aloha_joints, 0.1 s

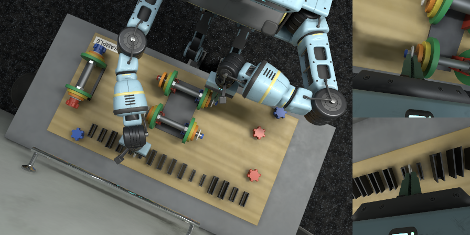R joints 124 5 -105 37 -85 72 36, 739 -119 64, 27 -2 -96, -5 -100 0, 4. L joints 134 30 -97 130 80 -86 100, 420 88 109, 34 0 -94, -1 -100 0, 4. Torso joints 361. Base. Camera 664 36 1160, -10 -5 -99, -40 92 -1
[2.339, 0.528, -1.688, 2.275, 1.389, -1.502, 1.753, 0.03, 2.168, 0.081, -1.830, 0.649, -1.491, 1.251, 0.630, 0.03, 0.361, 0.000, 0.000, 0.000]

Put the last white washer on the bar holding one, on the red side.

[2.338, 0.530, -1.687, 2.276, 1.388, -1.499, 1.744, 0.17, 2.168, 0.082, -1.830, 0.649, -1.491, 1.251, 0.629, 0.00, 0.361, 0.000, 0.000, 0.000]
